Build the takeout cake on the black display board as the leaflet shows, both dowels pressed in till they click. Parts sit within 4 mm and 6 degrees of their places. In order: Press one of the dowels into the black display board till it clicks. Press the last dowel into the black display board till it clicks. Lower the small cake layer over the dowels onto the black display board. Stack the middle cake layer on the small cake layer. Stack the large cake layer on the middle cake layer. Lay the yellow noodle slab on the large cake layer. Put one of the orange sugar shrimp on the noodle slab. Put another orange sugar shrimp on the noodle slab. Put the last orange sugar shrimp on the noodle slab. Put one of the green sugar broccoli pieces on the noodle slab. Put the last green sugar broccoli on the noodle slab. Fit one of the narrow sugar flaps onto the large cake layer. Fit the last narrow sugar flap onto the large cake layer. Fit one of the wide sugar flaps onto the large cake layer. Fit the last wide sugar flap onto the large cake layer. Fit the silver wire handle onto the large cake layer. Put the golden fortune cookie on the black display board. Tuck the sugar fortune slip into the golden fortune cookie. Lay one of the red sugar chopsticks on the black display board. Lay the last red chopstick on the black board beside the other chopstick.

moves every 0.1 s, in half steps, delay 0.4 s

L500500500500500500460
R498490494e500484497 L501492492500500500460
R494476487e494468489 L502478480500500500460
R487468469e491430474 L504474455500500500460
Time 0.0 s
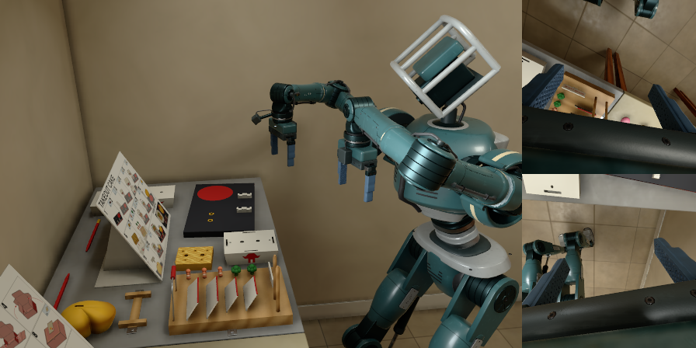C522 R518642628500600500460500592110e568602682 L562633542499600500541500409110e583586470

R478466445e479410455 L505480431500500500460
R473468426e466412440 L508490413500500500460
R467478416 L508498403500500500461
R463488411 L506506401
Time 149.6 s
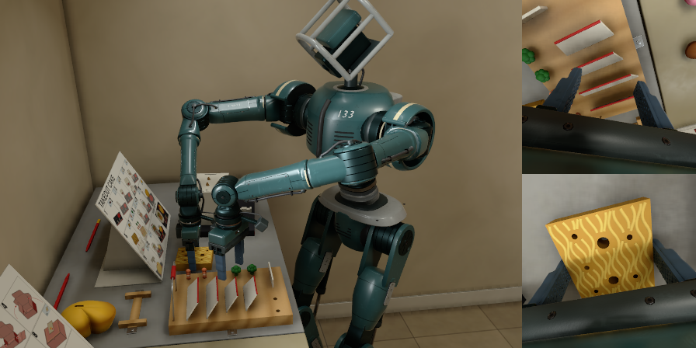C522 R447705578501600500503500400097e448607639 L483673511500600500451500413068e554597501

R500500500500500500497
hold
hold
R500500500498500501497
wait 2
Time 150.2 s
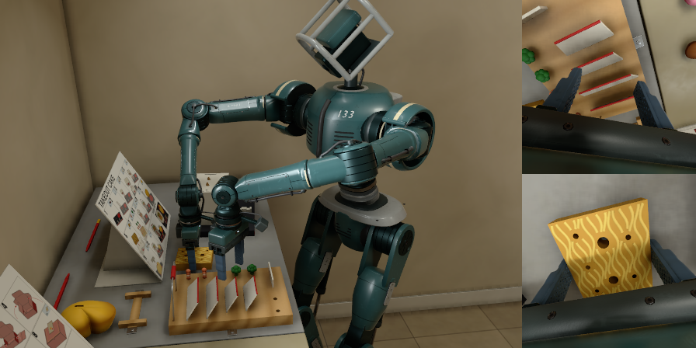C522 R447705578501600500503500400092e448607639 L483673511500600500451500413068e554597501

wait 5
R500482500500502500500
R500460500500504500500
R500430503500512500500
R500408510500524500500
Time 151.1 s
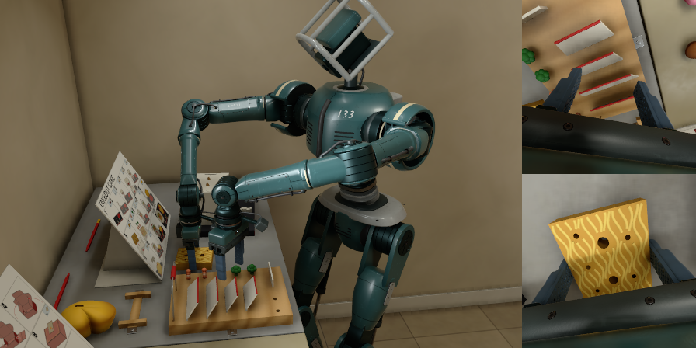C522 R447705578500600500503500400091e448606639 L483673511500600500451500413068e554597501

R501402517500536500500e502446540
R502406524500546500500
R502414534500550500500
R503422541502552499500
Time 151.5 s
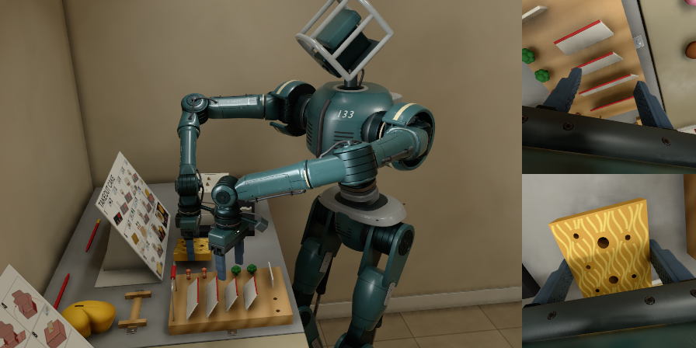C522 R447695578500600500496500400091e448602642 L483673511500600500451500413068e554597501

R505428550502552499500
R506434557502550499500
R506444567500550500500
R507452575500552500500
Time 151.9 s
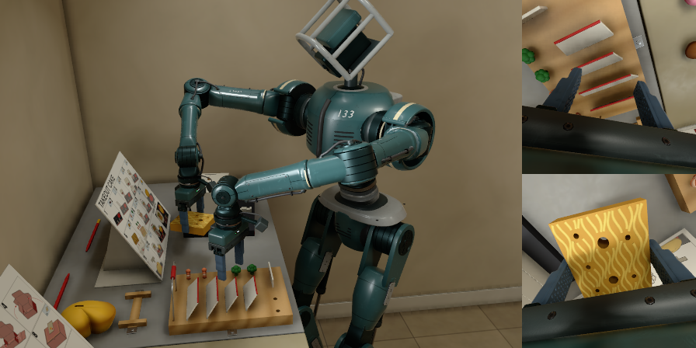C522 R448675585500600499462499407091e449592653 L483673511500600500451500413068e554596501

R510464578502550499500
R508470582502550499500
R508480585502550499500
R507488587502552499500
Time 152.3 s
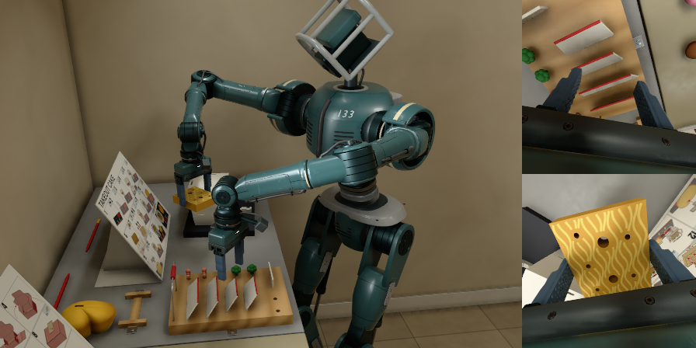C522 R449661598500600499430499429091e453588669 L483673511500600500451500413068e554596501

R507496590502550499500
R508502592501548502500
R510512588501540502500
R508520576502528499500
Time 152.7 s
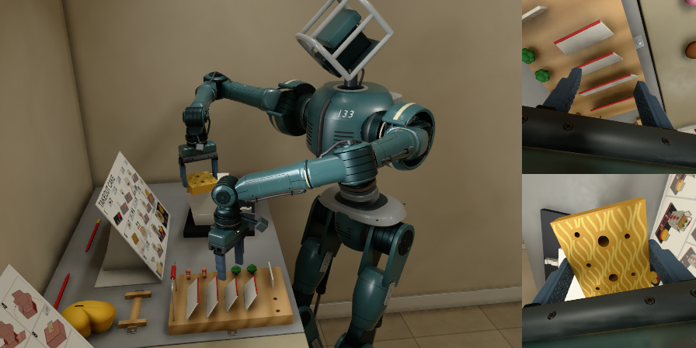C522 R451656616500600499408500461091e461594688 L483673511500600500451500413068e554596501

R505522556502516499500
R502518534502508499500
R500510516
R501502504
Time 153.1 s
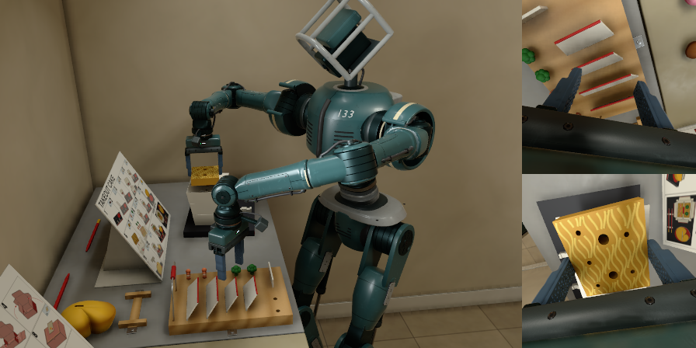C522 R453657635500600499400500493091e475607705 L483673511500600500451500413068e554596501

hold
hold
R501502502498500501500
R501506502
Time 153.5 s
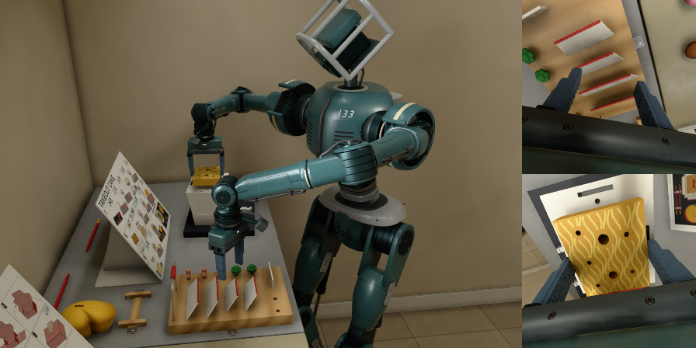C522 R454661642501600500400501498091e483613711 L483673511500600500451500413068e554596501

R501508502498500501500
R498508501
R500504500
hold
hold
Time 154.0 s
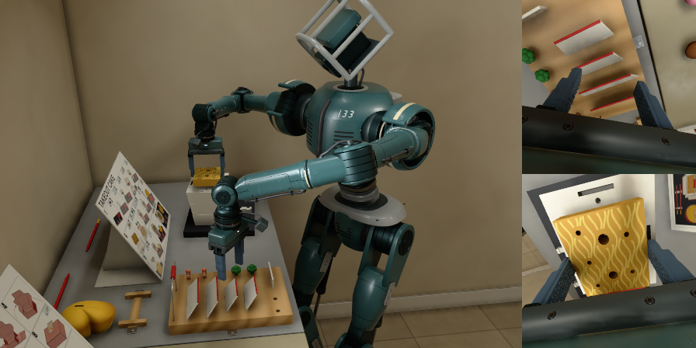C522 R454661642500600499400500498091e483613711 L483673511500600500451500413068e554596501

hold
R500502500
R500506500500500500519
hold
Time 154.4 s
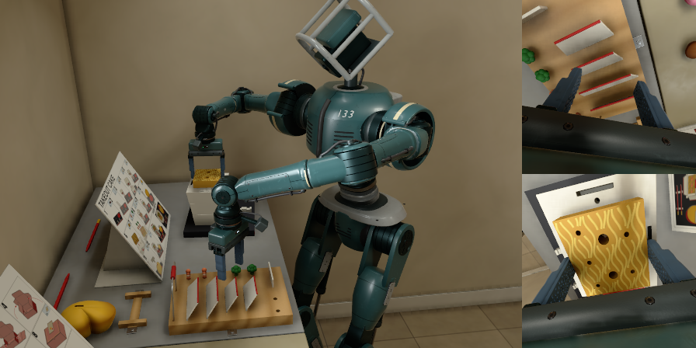C522 R454663642500600499400500498091e484613712 L483673511500600500451500413068e554596501

hold
hold
hold
hold
R500480500 L503490487
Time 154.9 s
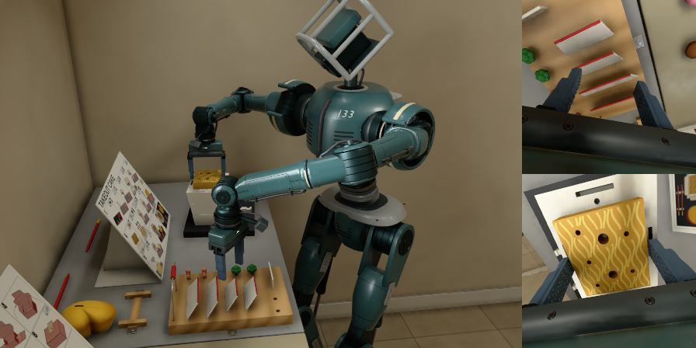C522 R454663642500600499400500498101e484613712 L483673511500600500451500413068e554596501

R502456499500498500460 L507480471
R505440481500492500460 L513478447
R508440457500482500460 L517482429
R512464430501462502460 L518490415
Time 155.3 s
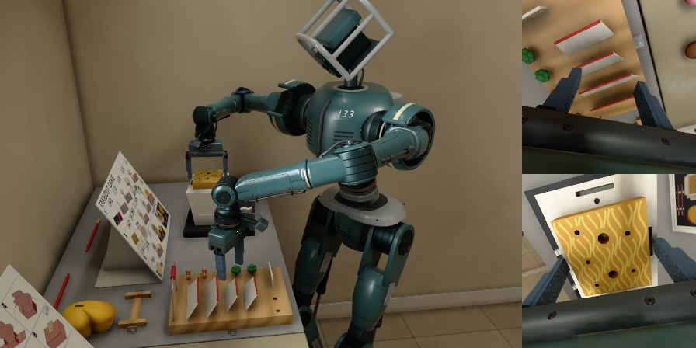C522 R454663642500600499400500498110e484613712 L483672511500600500451500413068e554596501

R515494415501442502460 L519500414
R515510418500432500460 L517512423
R513514427500430500460 L514518439
R510518434500430500460e456456440 L510518458
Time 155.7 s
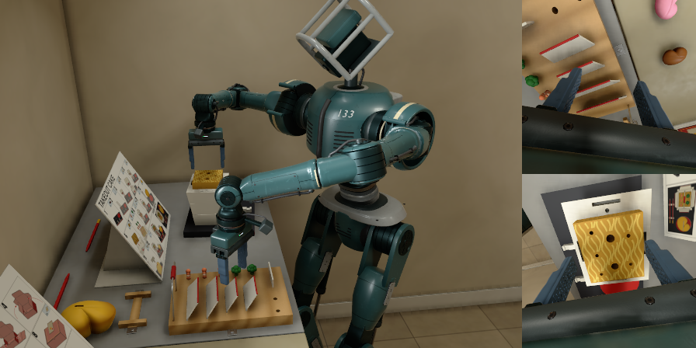C522 R455651636499600498401499488084e479610708 L486668498500600500451500413068e558595498

R510518434500430500500 L505516475
R510518434500430500500
R512520436499428498500 L500504497
R510520437497430500500
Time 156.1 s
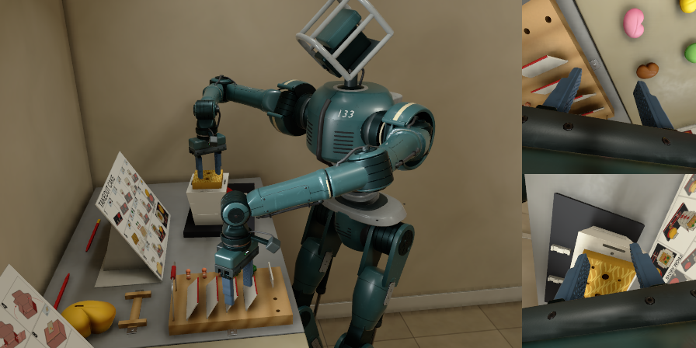C522 R458653618499600499420499440048e465598695 L490671483500600500451500413068e562598496

R510522437498430501500e474484428
R512522436498430501500e478482427
R511522439500430500500
R510524440500430500500
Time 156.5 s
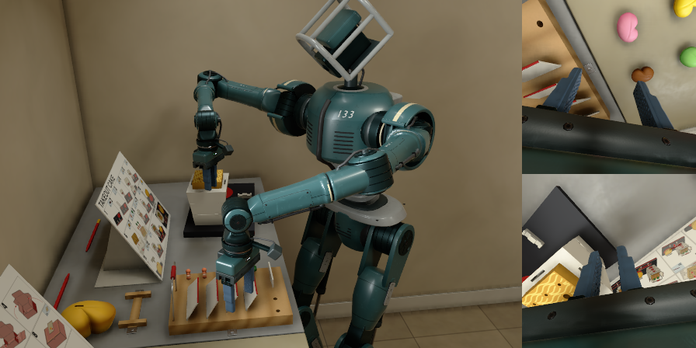C522 R461657604500600500462500408021e456591680 L490673481500600500451500413068e562600496

R510526437498430501500
R510526437498430501500
R511526439500430500500
R510528440499430498500e498508432
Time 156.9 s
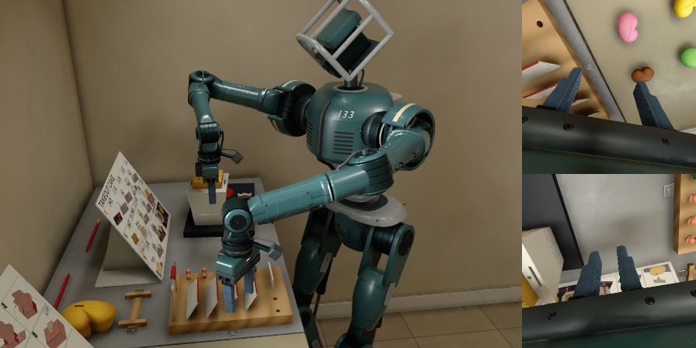C522 R463662590500600500515500401021e451588663 L490673481500600500451500413068e562600496

R510530440499428498500
R510530440498430501500 L500500500
R510532440498430501500
R510536437500428500500
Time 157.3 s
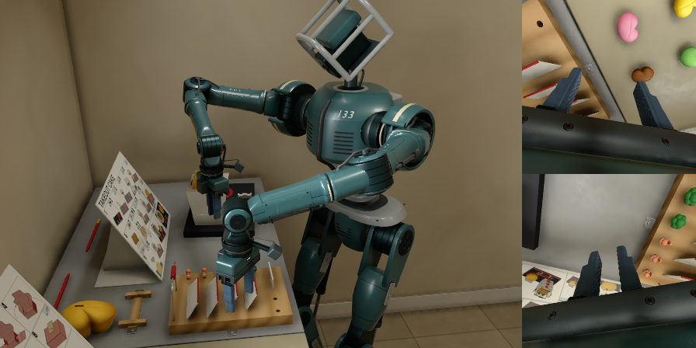C522 R466668576500600500563500423021e449589647 L490672481500600500451500413068e562600496

R510540434500430500500
R510548434497440500500
R511554439497452500500
R508548457498470501500
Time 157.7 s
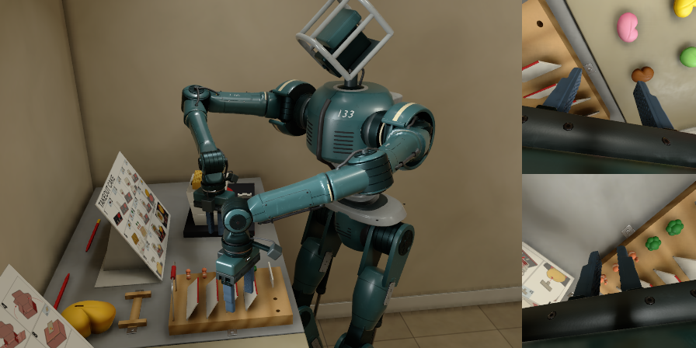C522 R468675563500600500594500466021e450593632 L490672481500600500451500413068e562600496

R504534476498484501500
R501518492
hold
hold
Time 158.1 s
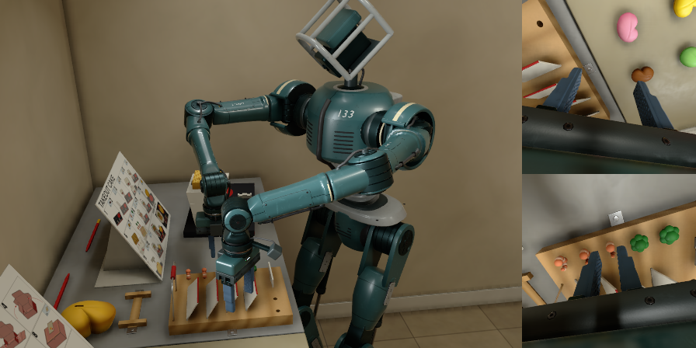C522 R470686549500600500600500507021e454601618 L490672481500600500451500413068e562600496

hold
R497512500
R497524500502502499500e503508495
R500532500e505510491
R502532499
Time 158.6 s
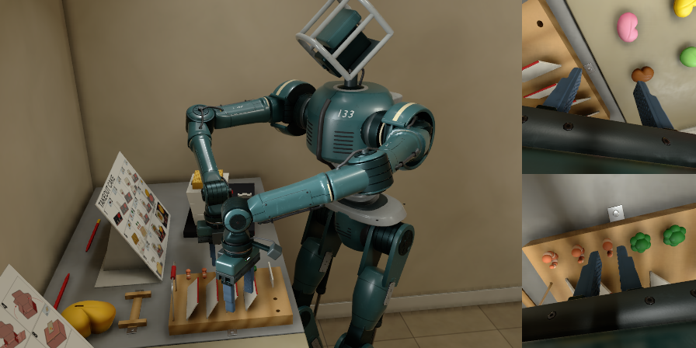C522 R471689547500600500599500512021e455604614 L490672481500600500451500413068e562600496

R500528500
R499520498
R500512500
hold
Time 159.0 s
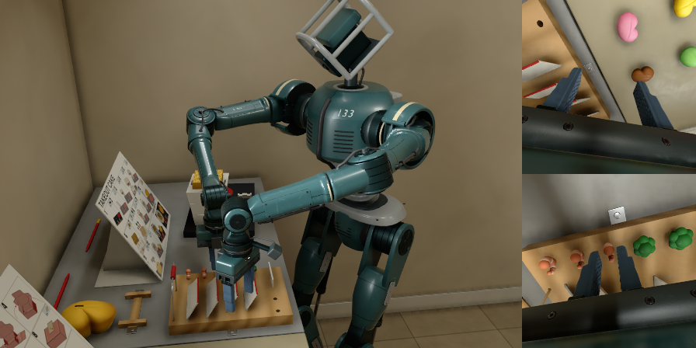C522 R470694547500600500599500511021e456606613 L490672481500600500451500413068e562600496

hold
R500500500500500500497
R500500500500500500496
hold
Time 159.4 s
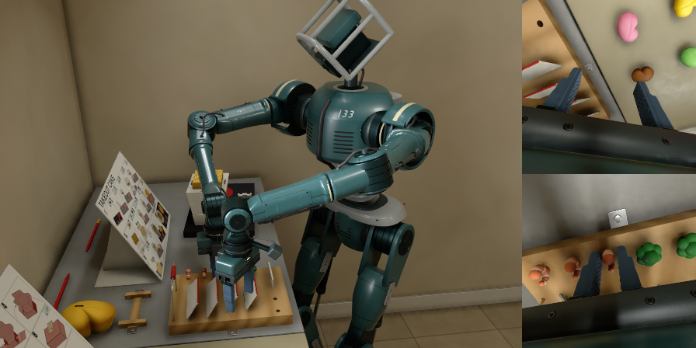C522 R470698547500600501599500511021e456609612 L490672481500600500451500413068e562600496

R500500500500500500497
hold
R500500500500500500497
hold
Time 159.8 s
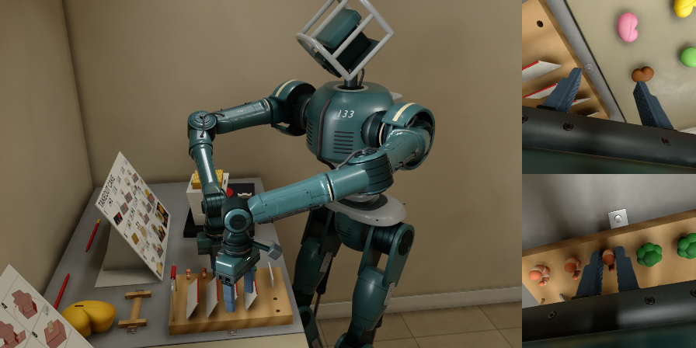C522 R470698547500600500599500511017e456609612 L490672481500600500451500413068e562600496

hold
hold
hold
R500484500
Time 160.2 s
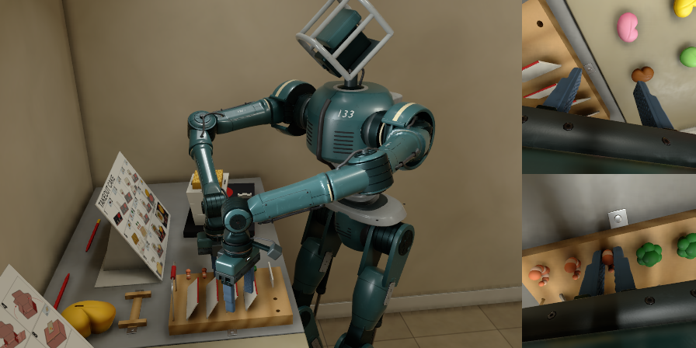C522 R470698547500600500599500511012e456609612 L490672481500600500451500413068e562600496

R500466500
R500452503
R498442510
R496428529
R495420551500502500500
R494426568
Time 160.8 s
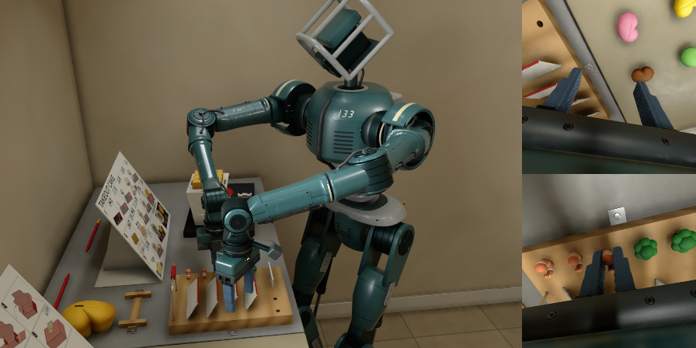C522 R470694547500600500599500511012e456607613 L490672481500600500451500413068e562600496

R493436579
R492442587502502499500
R491448593502504499500
R492454597e499474602
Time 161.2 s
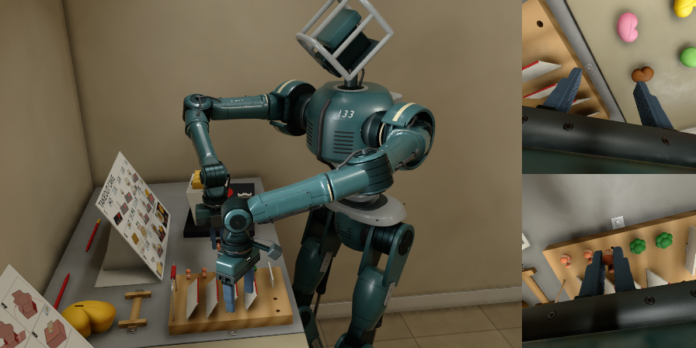C522 R469677555500600500599500510012e452598621 L490672481500600500451500413068e562600496

R492460597502502499500
R491462599503504500500
R491464599
R492468600500502500500
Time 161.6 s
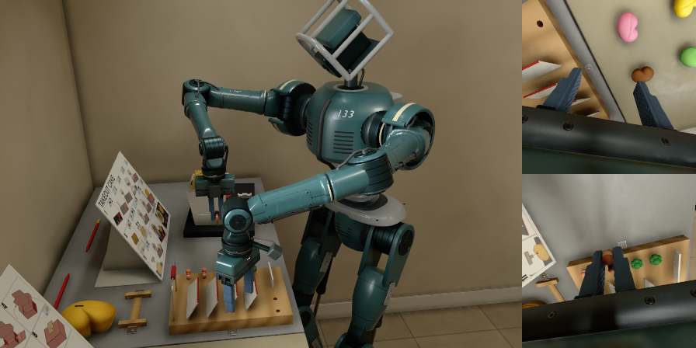C522 R467665574500600500600500508012e449590642 L490672481500600500451500413068e562600496

R490470601500504500500
R489474603
R490476604503502500500
R490480604503502500500
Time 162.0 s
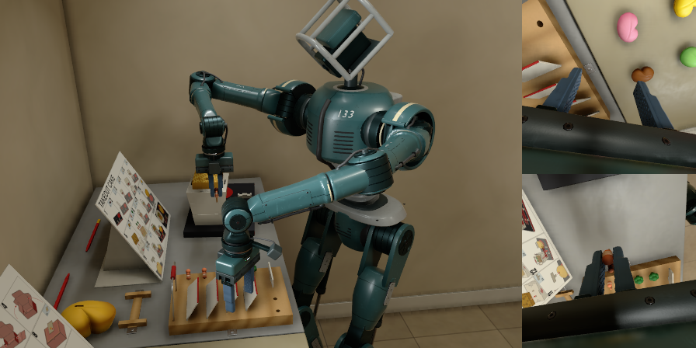C522 R466657596500600500600500506012e452588665 L490672481500600500451500413068e562600496

R489482605502504499500
R489486605
R489492603503502500500e585572568
R491504596e582566552
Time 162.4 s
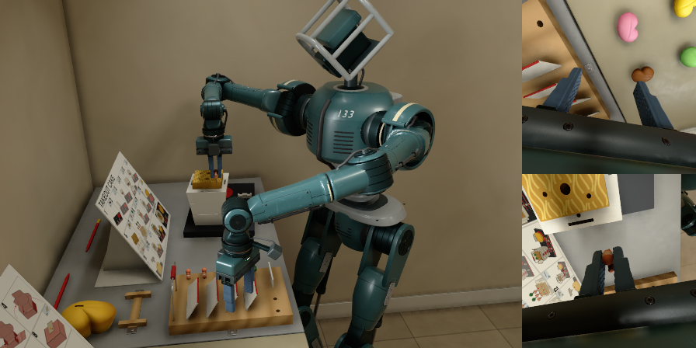C522 R464651618500600499600500504012e462596691 L490672481500600500451500413068e562600496

R492516582e577542543
R493522558e558514530
R494520534e535498518
R497512515e516490510
